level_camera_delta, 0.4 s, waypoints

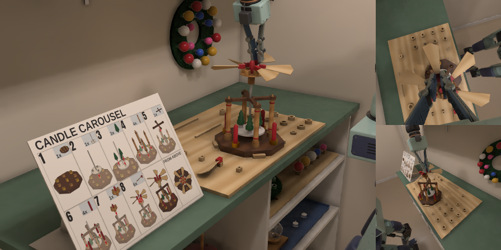R 217 345 1554, 18 96 23, 80 -1 -59, 11. Base. Camera 649, 0 35 94, 100 0 0

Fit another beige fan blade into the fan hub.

R503510504494500505489 B500500500
